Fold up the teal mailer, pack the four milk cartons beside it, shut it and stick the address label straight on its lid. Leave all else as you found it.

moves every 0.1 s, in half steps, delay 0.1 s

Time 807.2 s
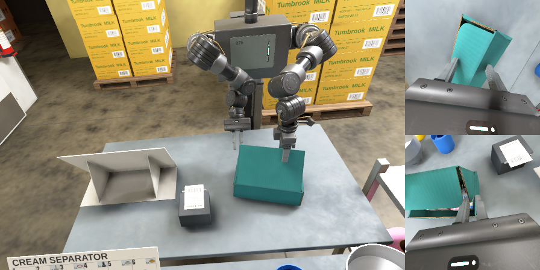C539 R513684452496570429400502507023e478587483 L559681432500600498492498400060e598595481

R420470505528498487504 L499510490466500502489
R419468500528498482500 L497510493465500503500
R418468497529496481503e324496577 L498510499467500503500
R419468493526496481500e350502581 L500514504472500503500
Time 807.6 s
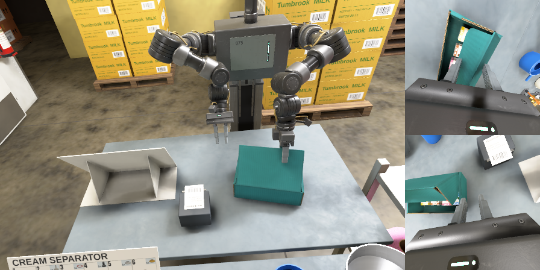C539 R494676454506584446401512507029e439583495 L559683431499595470492470405049e609594480

R426472493525496483500e386506574 L501520510475500503500
R456482495517498489500 L500526514476500504500
L502528516476500504500
R501500498 L503526514479500503500
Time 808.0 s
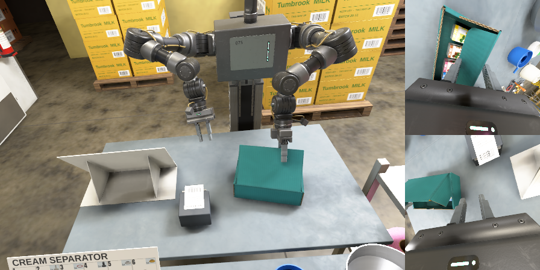C539 R484672453514589457402519507029e423584505 L559687433497589455493454411050e613596480

R501500498500500500500 L501528513479500503500
L500528514479500503500
L499530513480500501503
R500502500 L499530513486500500500
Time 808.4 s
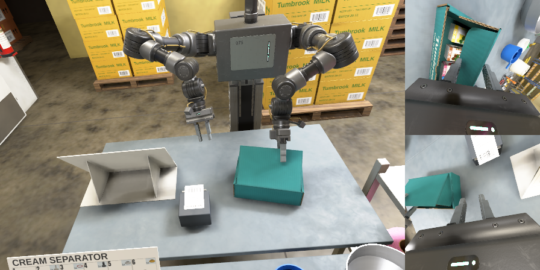C539 R484672453515589457402519507029e423584506 L560692435496580440494440420050e612601479

L499528513492500502500
L499518509497500501500
hold
L498504503
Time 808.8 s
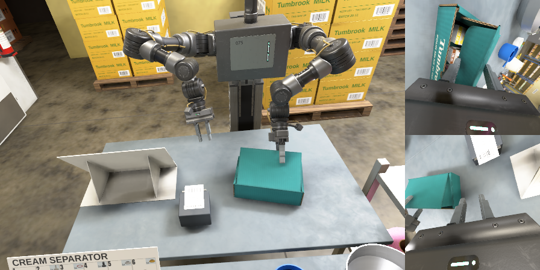C539 R484672453514589457402519507029e423584506 L560696437496576435495435424054e611604478

hold
hold
hold
L498502503508504498500
L498502511518512498500
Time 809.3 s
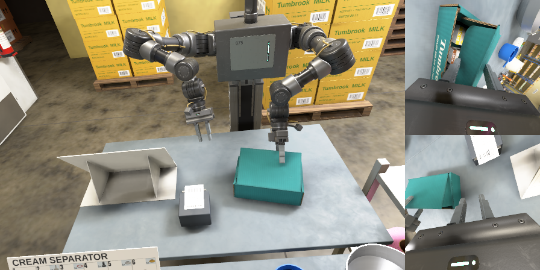C539 R484672453514589457402519507029e423584506 L560696438496577437494437423054e611604478

L496500514528516497500
L497500515531516496500e517480504
L496502517531516496504
L498506518532514495500
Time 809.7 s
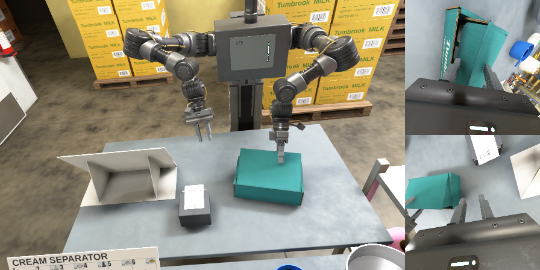C539 R484672453514589457402519507029e423584506 L559696440492587452484451414054e615600479

L499508516529508495512
L501510513525504495500
L504512512522500495500
L504514512519500496500
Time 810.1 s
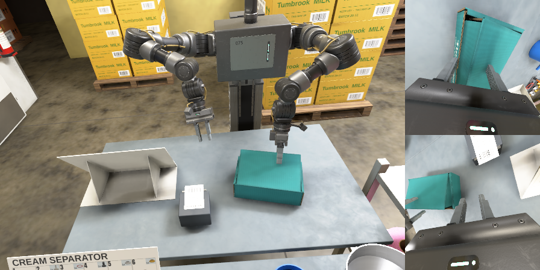C539 R484672453514589457402519507029e423584506 L559697443493595471477470407066e614600479

L503514509517500496500
L502512508514500497500
L501514506512500496500
L501514506509500497500
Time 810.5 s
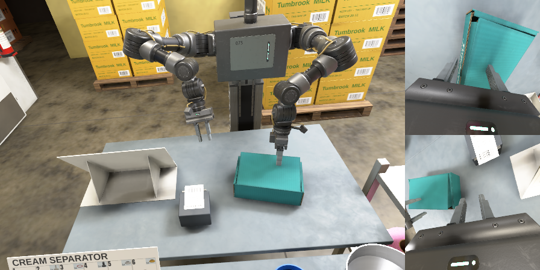C539 R484672453514589457402519507029e423584506 L560700445495598481477481405066e612602479

L502514504508500498500
L501514503508500498500
L501514503507500497500
L502512501
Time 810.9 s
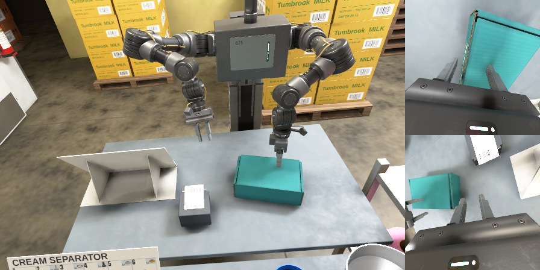C539 R484672453514589457402519507029e423584506 L560703446497599487477487404066e610604478

L502514501503500499500
L502514501503500499500
L502514501
L500514500
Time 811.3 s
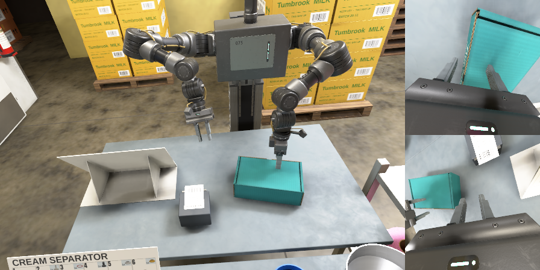C539 R484672453514589457402519507029e423584506 L560705446497599489477489403066e609606478

L502518501
L500500500
hold
hold
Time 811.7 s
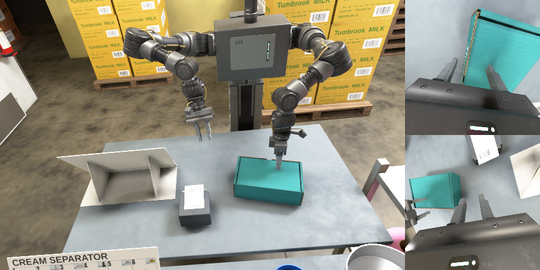C539 R484672453514589457402519507029e423584506 L560705446497599488477488404066e609606478

L500500500500500500503
L500500500500500500500
hold
L503490499
